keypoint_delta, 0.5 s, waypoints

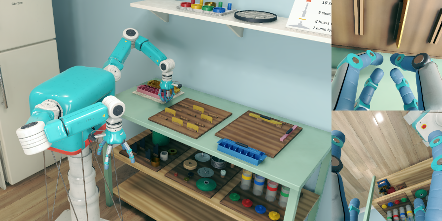R -178 801 1210, 0 100 0, 36 0 93, 126, tips 0 -73 123, 72 0 123, 0 72 123, -72 0 123. L 22 919 2009, -1 100 0, 24 0 -97, 18, tips 0 16 123, 16 0 122, 0 -15 123, -16 0 123. Base. Camera 1006, 1 44 90, 100 -2 0

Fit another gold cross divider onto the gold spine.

R500500500500500500500500500m500500500r500500500 L508523470494501502505501495t500500500i501500500m500500500r500500500 B500500500
